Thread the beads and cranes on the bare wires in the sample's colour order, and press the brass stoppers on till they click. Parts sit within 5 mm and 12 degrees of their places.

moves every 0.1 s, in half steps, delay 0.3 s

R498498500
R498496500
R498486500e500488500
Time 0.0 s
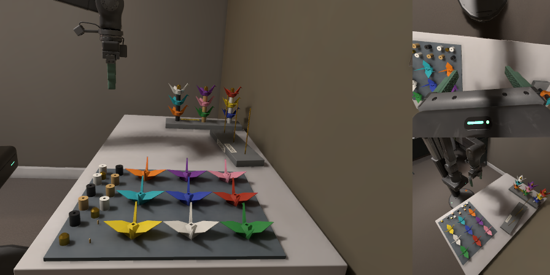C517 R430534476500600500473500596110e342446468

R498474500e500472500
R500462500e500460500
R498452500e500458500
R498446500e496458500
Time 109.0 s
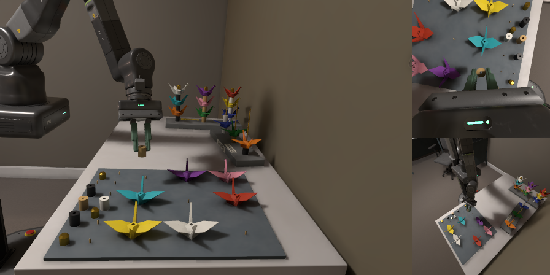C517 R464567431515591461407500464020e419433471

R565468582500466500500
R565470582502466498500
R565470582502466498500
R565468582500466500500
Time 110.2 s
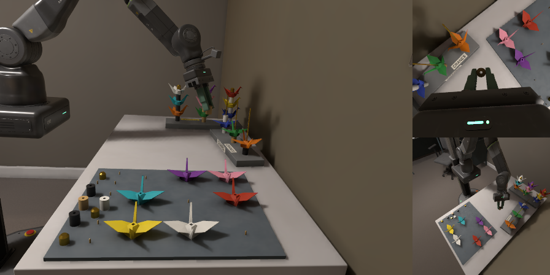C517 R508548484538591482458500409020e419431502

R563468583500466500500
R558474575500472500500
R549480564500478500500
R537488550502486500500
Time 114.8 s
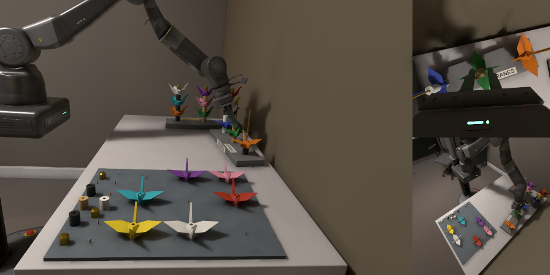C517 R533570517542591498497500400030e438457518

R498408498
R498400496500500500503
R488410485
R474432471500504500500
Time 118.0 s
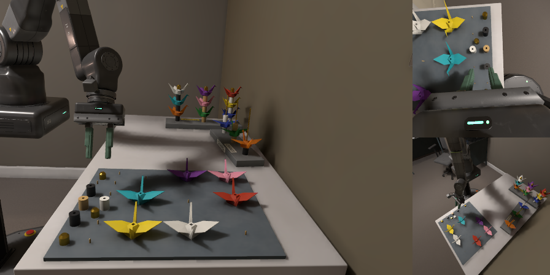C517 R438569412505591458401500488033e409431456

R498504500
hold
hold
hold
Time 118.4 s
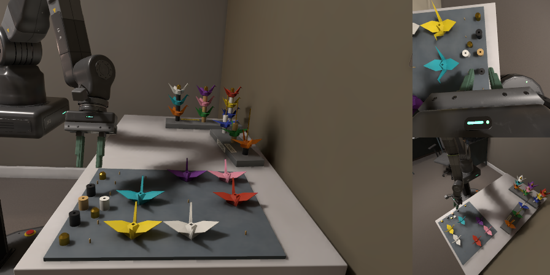C517 R435573409504591458401500490033e409434451

hold
hold
R501498504
R501498506
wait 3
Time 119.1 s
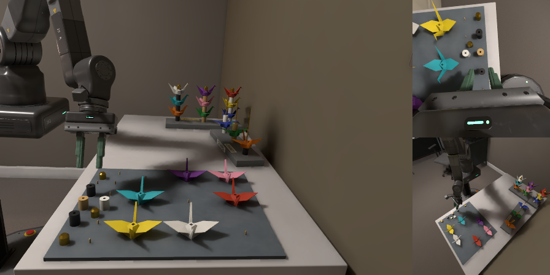C517 R436573409504591458401500490033e409434451

R498506500
R498516500
R498532500
R498542500
R498544502
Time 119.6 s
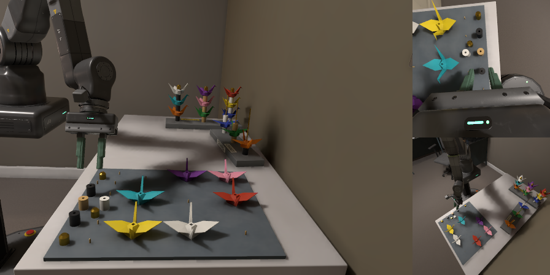C517 R436574409504591458401500490033e409435450

R498538502
R498530502
R498522502
R498514502
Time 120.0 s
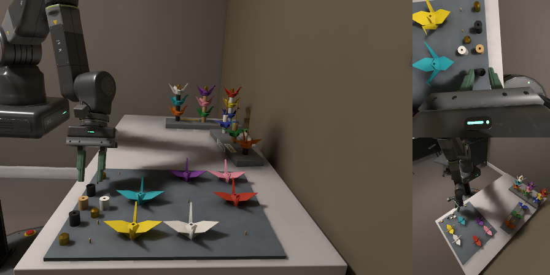C517 R436583409504591458401500490033e412441445

R498508500
hold
hold
hold
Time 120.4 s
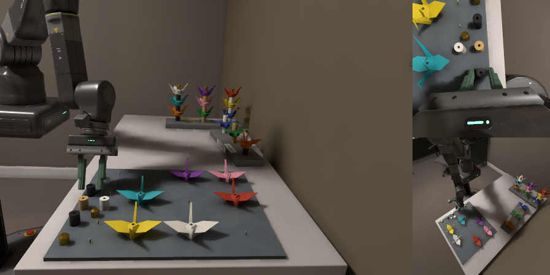C517 R436588409504591458401500490033e414446441

R500498502500500500467
hold
R498498502
hold
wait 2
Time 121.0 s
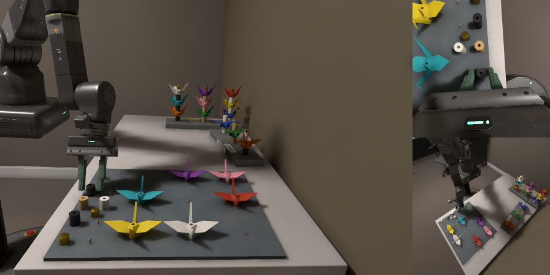C517 R436588409504591458401500490024e414446441

R498492502
R498482502
R505464505
R514444512
R532436526500494500500
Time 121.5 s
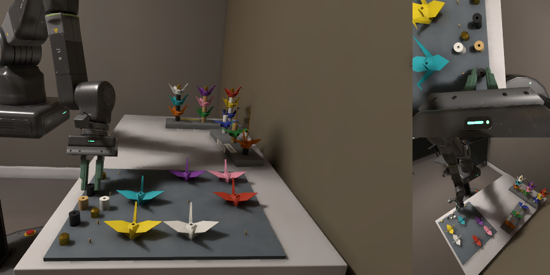C517 R435587409504591458401500490020e414446441

R556436543498484500500
R574444555498476500500
R583456562500472500500
R585464562500470500500
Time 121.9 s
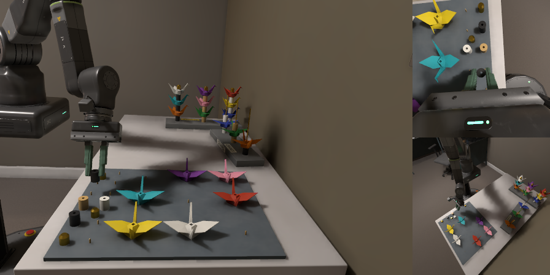C517 R439577412505591459401500488020e412438450

R587466563500470500500
R587466563500470500500
R585466566500470500500
R585466566500470500500
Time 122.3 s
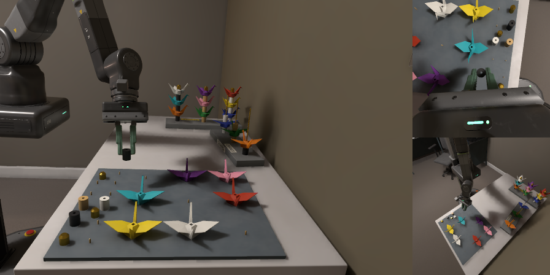C517 R456567424513591460405500469020e415432467

R585466564500470500500
R585466564500470498500
R585466566500470498500
R585466566500470500500
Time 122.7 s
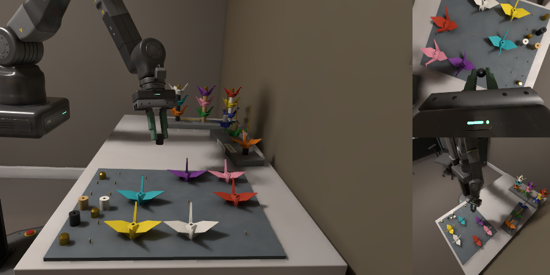C517 R476560438521591464414500448020e418431480

R585468564500470500500
R585468564500470500500
R585466564500470500500
R585466566502470500500
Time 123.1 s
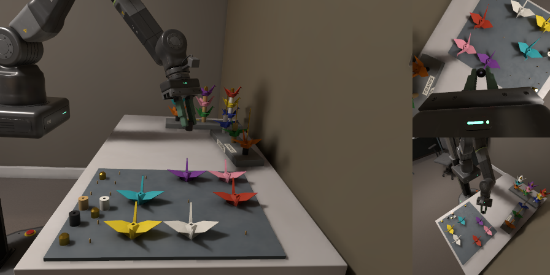C517 R494553452529591470428500431020e420431489

R585466566502470498500
R585468566500468498500
R583466564500468500500
R576472559500474500500
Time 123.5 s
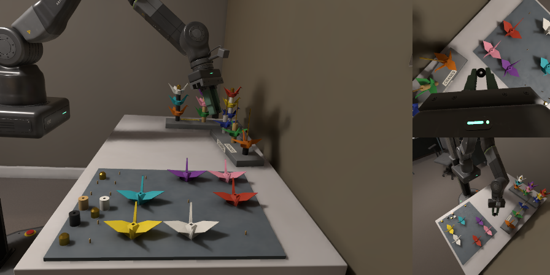C517 R513546466535591477445500416020e424434495

R567476552500480498500
R552484542500486498500
R536492528
R522500517
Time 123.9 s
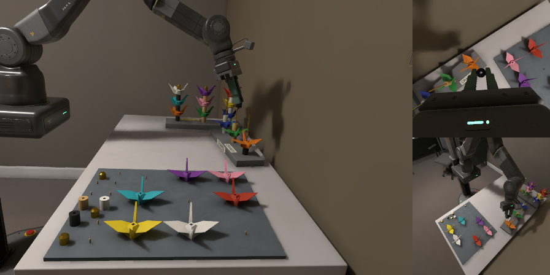C517 R531540479539591485465500406020e429441500

R511504509
R504504503
hold
hold
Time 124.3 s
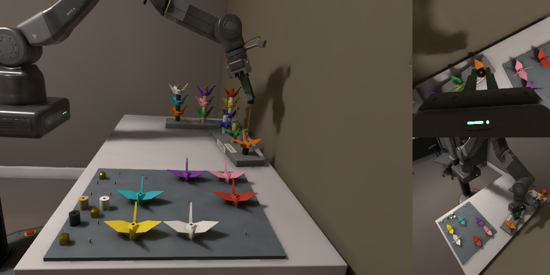C517 R540539486540591488471500404020e433446503

hold
hold
hold
R496498499
hold
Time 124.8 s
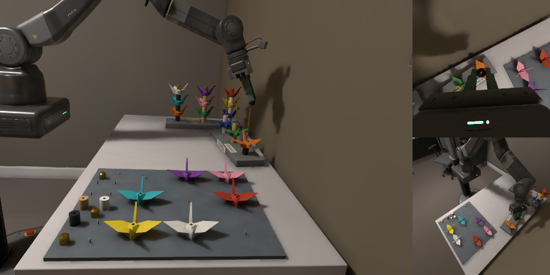C517 R541539487541591488471500404020e434447503

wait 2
R490496499
R480494499
R474490499500498500500
R474490499
